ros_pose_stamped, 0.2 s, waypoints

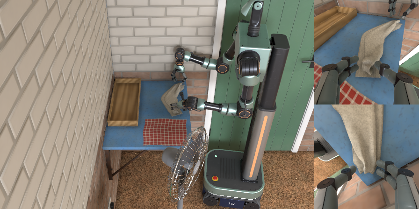R 493 -259 879, -1 0 -100, 92 -40 -1, 46, tips 0 -33 145, 12 31 147, -12 31 147. L 471 63 895, 46 -61 -64, -84 -53 -10, 36, tips 0 27 146, 12 -26 147, -12 -26 146. Base. Camera 306 1819 2322, 13 -77 -63, -99 -16 -1
right_pose: {position: {x: 0.4926, y: -0.2587, z: 0.8791}, orientation: {x: -0.836, y: -0.548, z: 0.004, w: 0.001}}
right_gripper: {position: 0.0461}
right_thumb: {thumb_x: 0.0000, thumb_y: -0.0325, thumb_z: 0.1453}
right_index: {index_x: 0.0115, index_y: 0.0306, index_z: 0.1468}
right_middle: {middle_x: -0.0115, middle_y: 0.0308, middle_z: 0.1467}
left_pose: {position: {x: 0.4707, y: 0.0626, z: 0.8946}, orientation: {x: 0.784, y: -0.456, z: 0.388, w: 0.165}}
left_gripper: {position: 0.0362}
left_thumb: {thumb_x: 0.0000, thumb_y: 0.0272, thumb_z: 0.1457}
left_index: {index_x: 0.0115, index_y: -0.0261, index_z: 0.1466}
left_middle: {middle_x: -0.0115, middle_y: -0.0261, middle_z: 0.1465}
base: {forward: 0.0000, left: 0.0000, turn_left: 0.000}

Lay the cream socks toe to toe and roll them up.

right_pose: {position: {x: 0.4987, y: -0.2456, z: 0.8876}, orientation: {x: -0.780, y: -0.625, z: 0.006, w: 0.007}}
right_gripper: {position: 0.0468}
right_thumb: {thumb_x: 0.0000, thumb_y: -0.0327, thumb_z: 0.1452}
right_index: {index_x: 0.0115, index_y: 0.0308, index_z: 0.1469}
right_middle: {middle_x: -0.0115, middle_y: 0.0303, middle_z: 0.1465}
left_pose: {position: {x: 0.4514, y: 0.0783, z: 0.9096}, orientation: {x: 0.795, y: -0.464, z: 0.359, w: 0.157}}
left_gripper: {position: 0.0366}
left_thumb: {thumb_x: 0.0000, thumb_y: 0.0276, thumb_z: 0.1457}
left_index: {index_x: 0.0115, index_y: -0.0266, index_z: 0.1465}
left_middle: {middle_x: -0.0115, middle_y: -0.0269, middle_z: 0.1468}
base: {forward: 0.0001, left: -0.0001, turn_left: 0.000}
